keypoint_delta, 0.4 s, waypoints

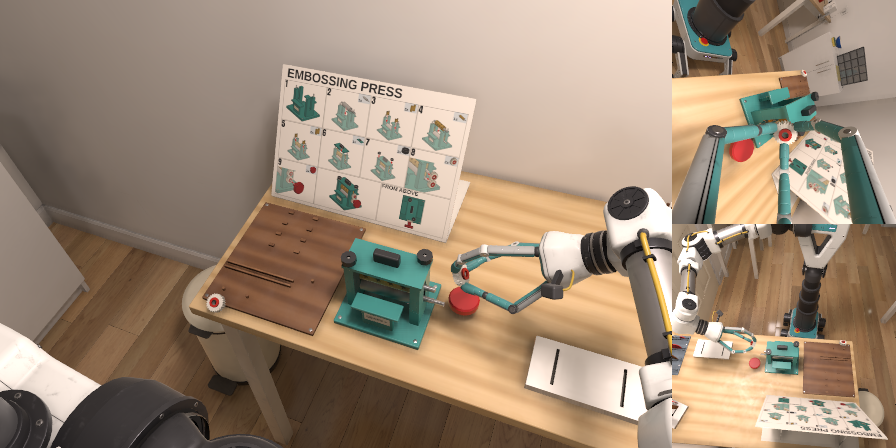R 142 774 551, -77 57 29, -11 -57 82, 27, tips 0 -18 197, 18 11 198, -17 11 198. Base. Camera 936, -7 75 66, 100 9 0

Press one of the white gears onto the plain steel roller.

R534637488455438514478386526t500538483i451471471m550471470 B500500500
